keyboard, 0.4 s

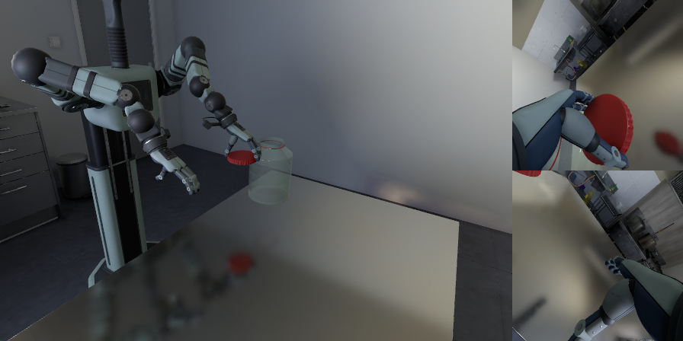R -209 401 777, 1 100 0, 87 -1 -49, 81, tips 13 -31 89, 18 110 89, 3 110 91, -11 111 88. L -33 384 982, 2 100 -2, -97 2 25, 81, tips 12 16 100, 18 -93 102, 3 -93 104, -11 -91 102. Camera 1410, 1 40 92, 100 -3 0

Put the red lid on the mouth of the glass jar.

L> d45 r59 w59 q28 j1 thumb 1 0 -1 ring 0 2 0
